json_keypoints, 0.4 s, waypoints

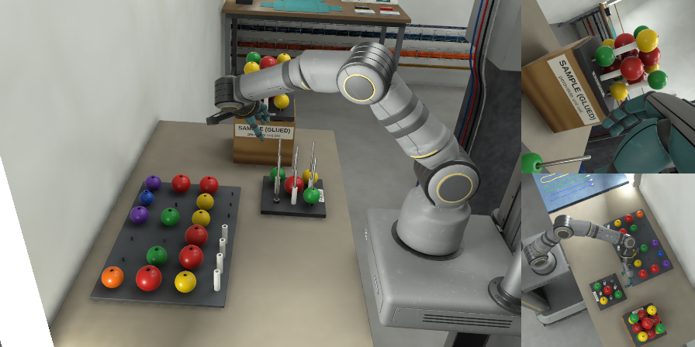R 430 -288 202, -40 -20 -89, -6 -97 24, 52, tips 12 7 105, 18 72 105, 4 72 105. Base. Camera 396 811 747, 3 -85 -53, -100 -6 4
{"arm": {"points": [478.5, -264.7, 309.3, 432.3, -253.0, 193.4, 428.0, -323.2, 210.6], "thumb": [12.2, 7.0, 104.7], "index": [18.1, 72.1, 105.4], "middle": [3.6, 71.9, 105.3]}, "base": [0.0, 0.0, 0.000]}

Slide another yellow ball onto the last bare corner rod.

{"arm": {"points": [564.6, -166.8, 245.0, 519.5, -181.7, 129.0, 553.4, -243.3, 146.4], "thumb": [12.3, 6.7, 104.7], "index": [18.1, 72.3, 105.4], "middle": [3.9, 71.9, 105.3]}, "base": [0.0, 0.1, 0.000]}
